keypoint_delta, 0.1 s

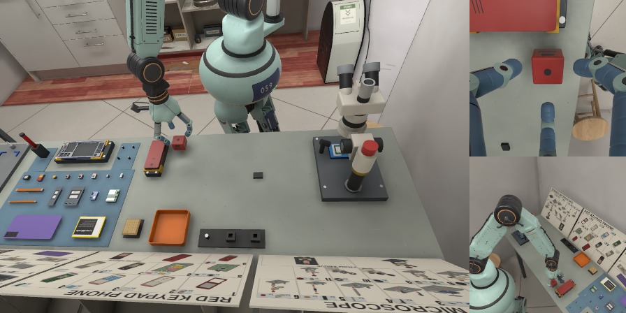R -278 616 593, 0 100 0, 56 1 83, 63, tips 0 -40 146, 34 20 146, -34 20 146. Base. Camera 1514, -10 79 61, 99 13 0

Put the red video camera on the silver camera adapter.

R500507500497500496503500504t500500500i501500500m500500500 B500500500
